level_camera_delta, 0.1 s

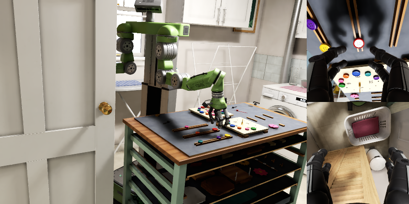R -574 442 1747, 0 100 0, 34 0 -94, 126, tips 18 -74 147, 18 74 147, -18 74 147, -18 -74 147. L 377 462 1291, 18 98 6, -34 0 94, 50, tips 19 33 146, 18 -33 146, -18 -33 147, -18 33 147. Base. Camera 522, 2 27 96, 100 -6 0

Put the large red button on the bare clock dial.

R500500500500500500500t500500500i500500500m500500500r500500500 L498501500500500500499t500499500i500501500m500500500r500500500 B500500500
